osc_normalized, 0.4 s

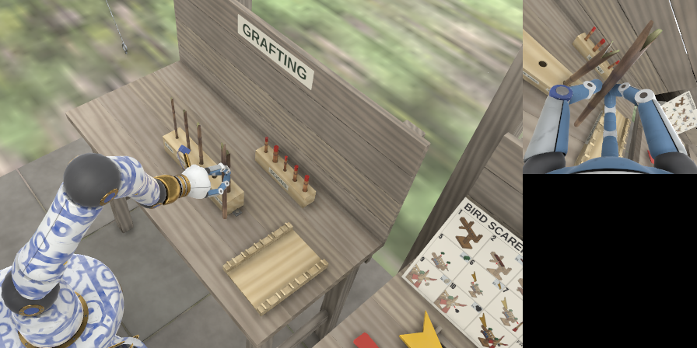R 606 101 981, 90 9 -43, 24 -92 32, 8, tips 0 -21 146, 5 4 145, -6 4 145. Base. Camera 149 -638 2067, 39 49 -78, 82 -58 4

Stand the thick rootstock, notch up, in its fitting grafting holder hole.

[-0.037, 0.306, 0.107, 0.308, -0.214, -0.250, 1.00, 0.000, 0.000, 0.000, 0.000, 0.000, 0.000, 0.000, 0.000, 0.000, 0.000, 0.000, 0.000]
